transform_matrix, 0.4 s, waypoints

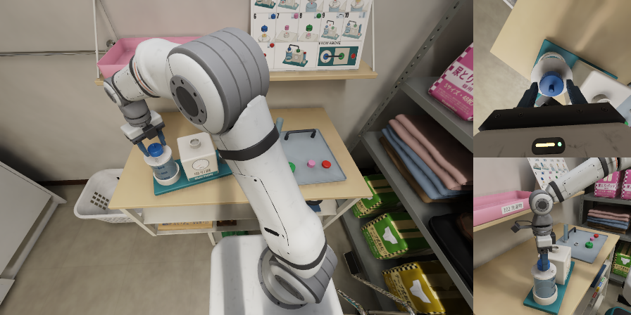R 439 413 966, 0 0 -100, 73 -69 0, 57. Camera -1 146 1443, 62 -3 -78, -5 -100 0
matrix: 0.687 0.727 0.000 0.439 0.727 -0.687 0.005 0.413 0.003 -0.003 -1.000 0.966; gripper: 0.057

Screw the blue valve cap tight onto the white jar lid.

matrix: -0.170 0.986 0.000 0.438 0.985 0.170 0.007 0.413 0.007 0.001 -1.000 0.966
